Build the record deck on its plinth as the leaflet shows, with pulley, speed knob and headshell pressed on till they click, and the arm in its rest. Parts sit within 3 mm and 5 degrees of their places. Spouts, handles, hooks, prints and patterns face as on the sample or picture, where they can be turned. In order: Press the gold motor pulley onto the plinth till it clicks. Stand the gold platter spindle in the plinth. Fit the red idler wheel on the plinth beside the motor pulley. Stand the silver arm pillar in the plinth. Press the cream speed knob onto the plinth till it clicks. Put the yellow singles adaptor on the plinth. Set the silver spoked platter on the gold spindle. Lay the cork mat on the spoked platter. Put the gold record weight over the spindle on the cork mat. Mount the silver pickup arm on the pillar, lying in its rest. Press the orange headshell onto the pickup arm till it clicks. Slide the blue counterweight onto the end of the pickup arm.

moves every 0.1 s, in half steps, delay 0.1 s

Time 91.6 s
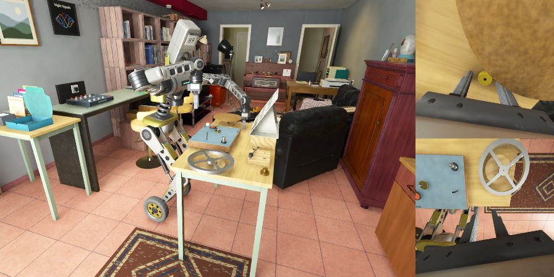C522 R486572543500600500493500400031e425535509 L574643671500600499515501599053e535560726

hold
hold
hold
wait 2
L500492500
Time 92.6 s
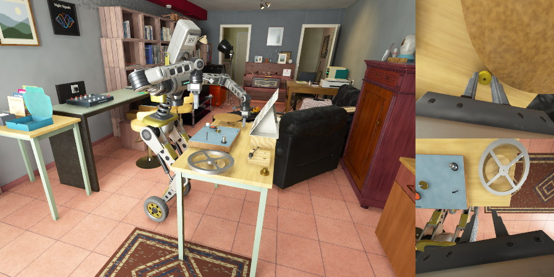C522 R486572543500600500493500400031e425535509 L574638671501600499515501599028e535558726

L488430473502502501500e506472496
L482432458
L477444444
L472466434499502502500
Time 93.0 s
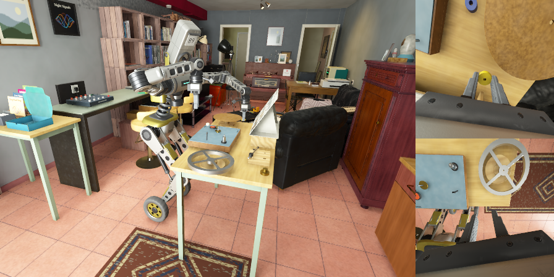C522 R486572543500600500493500400031e425535509 L571624664501600500516500599028e535553726

L470484425499504502500
L466500419
L465512416500504500500
L467516422
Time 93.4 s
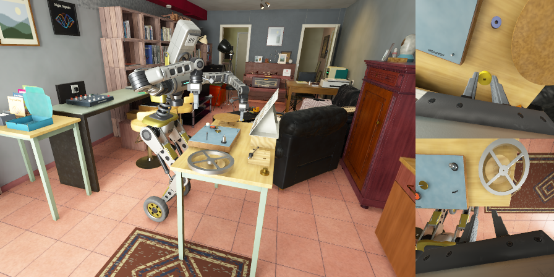C522 R486572543500600500493500400031e425535509 L564621647500600500518500598028e541552716

L472516434500502500500
L479514449e515500456
L485510463
L492504480
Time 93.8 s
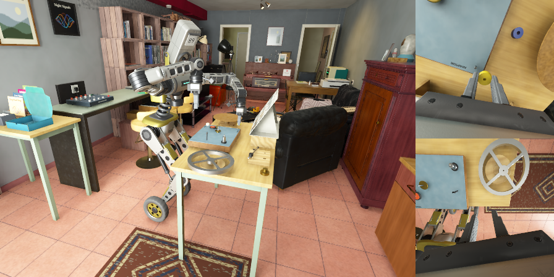C522 R486572543500600500493500400031e425535509 L558624634500600500520500598028e546554704

L496502492
hold
L501500498
hold
hold
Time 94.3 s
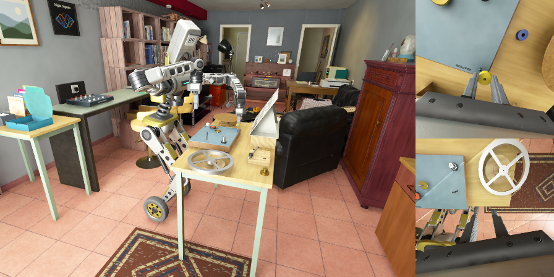C522 R486572543500600500493500400031e425535509 L558625632500600500520500598028e546554701

hold
L498500499
L495502496
L492502493
L491504490
L492506491
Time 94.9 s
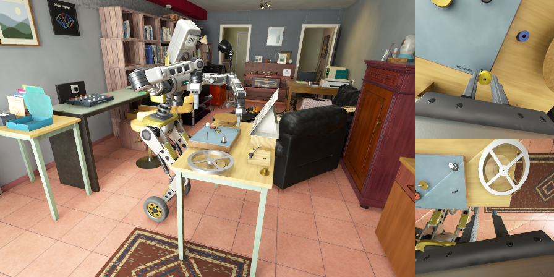C522 R486572543500600500493500400031e425535509 L557625631500600500520500598028e547554701

L492508491
L496510494
L497512497
L498514499
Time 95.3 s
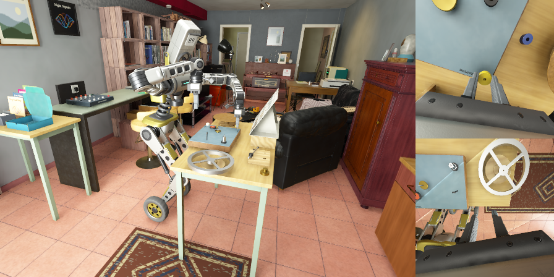C522 R486572543500600500493500400031e425535509 L555627629500600500520500598028e547555699

L500514500
L502514501
L500512500
L500508500
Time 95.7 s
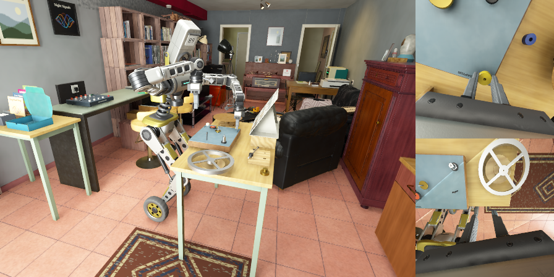C522 R486572543500600500493500400031e425535509 L555630629500600500520500598028e547556698

L500504500
L500502500
hold
hold
R504510493500502500536 L500500500500502500515
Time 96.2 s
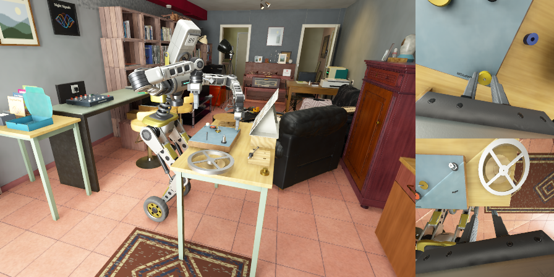C522 R486572543500600500493500400031e425535509 L555631629500600500520500598028e547557698

R509520486500504500500
R516536478500506500500 L500494500
R522550467500510500500 L500484500
R527564458500512500500 L499472502500496500500
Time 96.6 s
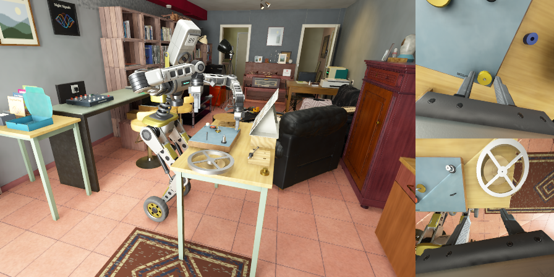C522 R488577541500600500490500401067e425536509 L555630629500600500521500598043e547557698

R530574455500514500500 L499462504500492500500
R532580454498514499500 L499456508500486500500
R532582454498514499500e511510497 L498454512501478503500
R532582454498514499500e518512497 L499458515501472504500
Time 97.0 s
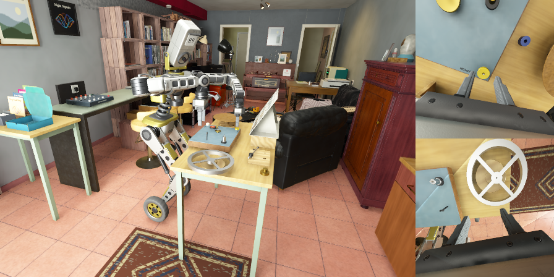C522 R495592531500600500480500402067e426541508 L555623630500600500515500599043e547554700

R532584454499514497500e524518498 L499462516498466506500
R530586455501514498500e526518498 L500462519499464504500
R527584456500514500500 L497464520501464504500
R525574462498512499500 L497464520500464506500
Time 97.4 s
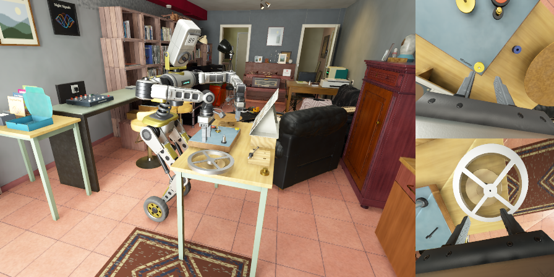C522 R501611521500600500470500405067e431544507 L555614634497600499491501600043e545550705

R523562470498510499500 L498464518498464506500
R515542480 L498464518499464504500
R508526488501504498500 L498466518499464504500
R504512495 L500466519499464504500
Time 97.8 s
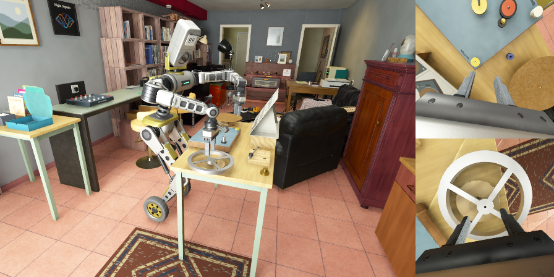C522 R506624515499600500463499407067e438548508 L554606638494600497464500593043e543547710

L500466519498464506500
L499466516496464505500
L499466516497464503500e485482525
L500466519497464503500
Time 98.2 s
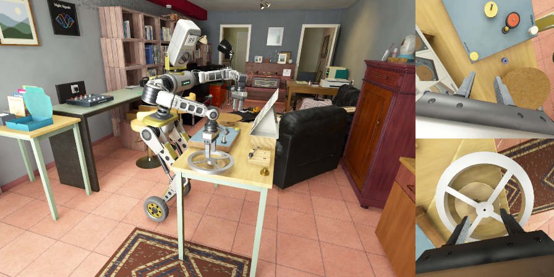C522 R506626514500600500462500408067e438549508 L554598642491599493440501580043e541545716

L500466519497464503500
L500468519497464503500
L499470516497464503500
L501468517497464503500
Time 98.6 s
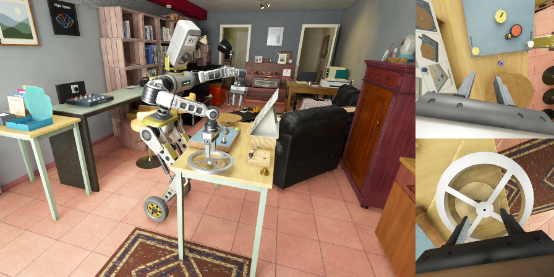C522 R506626514500600500462500408067e438549508 L554591646492599488420501560043e537543721

L501468517495464503500
L501470517496464501500
L501470517496464501500
L500472519495462503500
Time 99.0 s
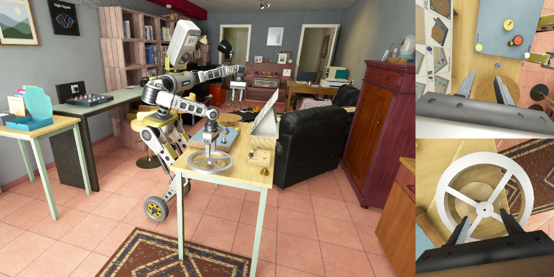C522 R506626514500600500462500408067e438549508 L554584650494598483407501536043e534542727

L500472519495464503500
L503472518497464501500
R501500498 L503470518496464501500
L503470518496464499500
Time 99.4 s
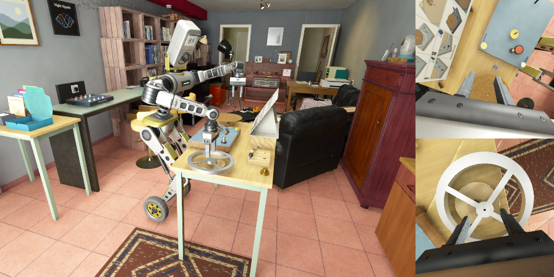C522 R506626514500600500462500408067e438549508 L554578654499598479400500509043e530541731

L502474520496464499500
L501476515496468499500
L502480513496474501500
L501486509497482501500e491492508
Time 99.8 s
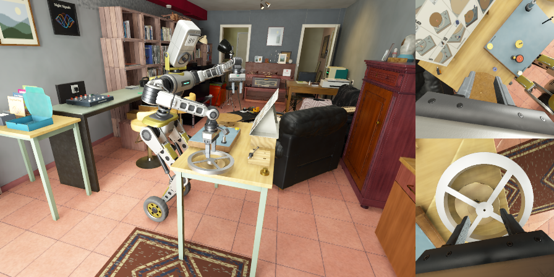C522 R506626514500600500462500408067e438549508 L554572658505597476402501482043e526541735

L502490507500488500500
hold
L499500502500498500500
hold
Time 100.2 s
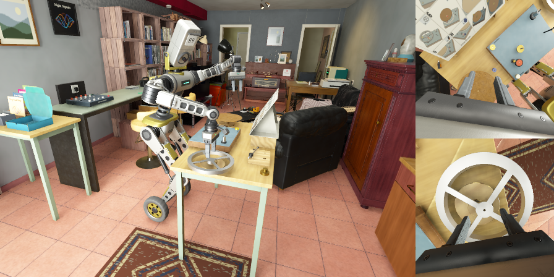C522 R506626514500600500462500408067e438549508 L555570659508597475404501473043e525540736

hold
hold
R500506500
R502514501
R502526501
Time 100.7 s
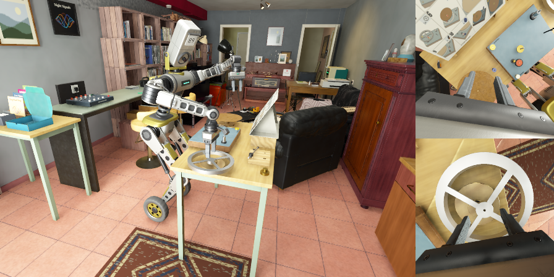C522 R507626514500600500462500408067e438549508 L555570659508597475404501472043e525540736

R503534499
R501536498
R500532500
R500522500
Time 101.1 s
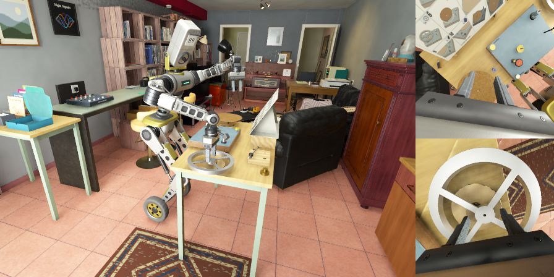C522 R507633514500600500462500408067e440551508 L555570659508597475404501472043e525540736

R502512501
hold
hold
R500500500500500500465
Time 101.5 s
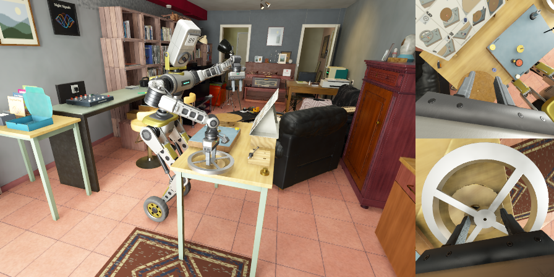C522 R507636514500600500462500408067e441552508 L555570659508597475404501472043e525540736

hold
hold
hold
hold
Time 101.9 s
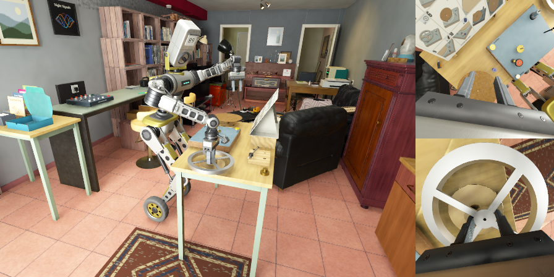C522 R507636514500600500462500408045e441552508 L555570659508597475404501472043e525540736

hold
R500494500
R500488500
R501476503500498500500
R504462508
R504452518500496500500e494478500
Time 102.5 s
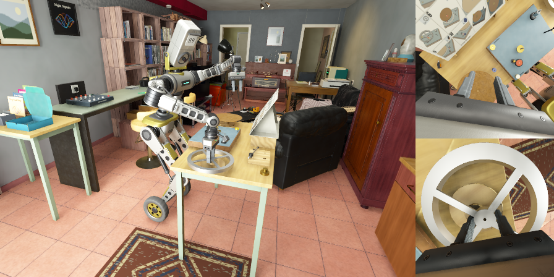C522 R507634514500600500463500407045e440552508 L555570659508597475404500472043e525540736

R503440528500494500500e496472501
R506434540500490500500
R506432551500486500500
R508432564500484500500
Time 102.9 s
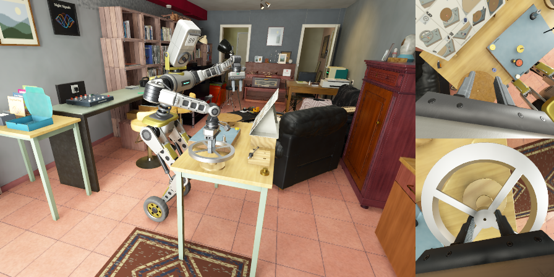C522 R508622521500600500468500405045e440547508 L555570659508597475404500472043e525540736

R509432573500482500500
R509436579500480500500
R509442581500480500500
R509452585501480498500
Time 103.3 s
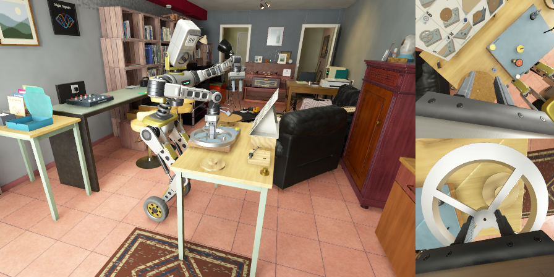C522 R510609537499600499482499402045e443542509 L555570659508597475404501472043e525540736

R510464590500478500500e544474515
R509476592500476500500e552476520
R511484594502476501500e561480527
R510494596502476501500e564486530
